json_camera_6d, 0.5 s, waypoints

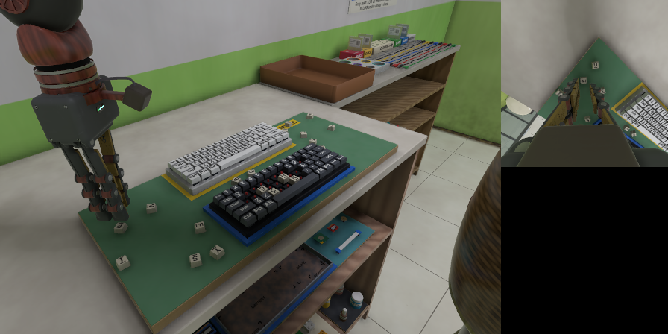R -205 52 459, 4 84 55, 8 -55 83, 22. Camera 364, -3 -84 -54
{"arm": {"position": [-0.205, 0.052, 0.459], "rotation": [-0.996, -0.006, 0.091, 0.079, -0.547, 0.833], "gripper": 0.022}}

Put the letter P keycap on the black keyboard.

{"arm": {"position": [-0.210, 0.080, 0.475], "rotation": [-0.998, 0.000, 0.063, 0.053, -0.548, 0.835], "gripper": 0.022}}
